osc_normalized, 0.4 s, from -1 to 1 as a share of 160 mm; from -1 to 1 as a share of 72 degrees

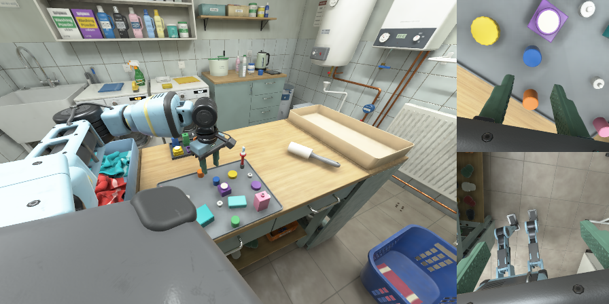R 388 -191 343, 0 0 -100, 0 -100 0, 110. L 404 406 86, -1 0 -100, -100 -7 1, 46. Base. Head 47 38. Camera 177 63 471, 53 58 -62, 73 -68 0

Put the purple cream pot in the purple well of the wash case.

[0.000, 0.000, 0.000, 0.000, 0.000, 0.000, -1.00, 0.010, -0.378, -0.126, 0.002, -0.004, -0.229, 0.17, 0.000, 0.000, 0.000, 0.000, 0.000]
